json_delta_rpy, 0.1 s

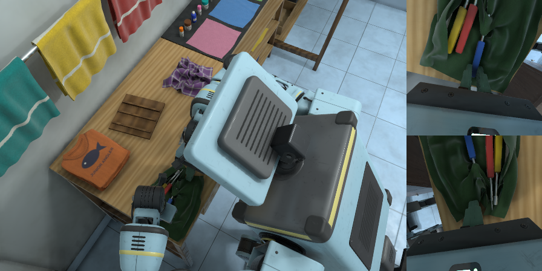R 432 53 816, 4 34 -94, 100 -6 2, 0. L 456 208 818, 0 -5 -100, -100 1 0, 12. Base. Camera 217 372 1811, 21 -43 -88, -91 -41 -2

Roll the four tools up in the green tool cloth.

{"left": {"position": {"x": 0.1, "y": 4.0, "z": 0.5}, "grip": 0.08}}
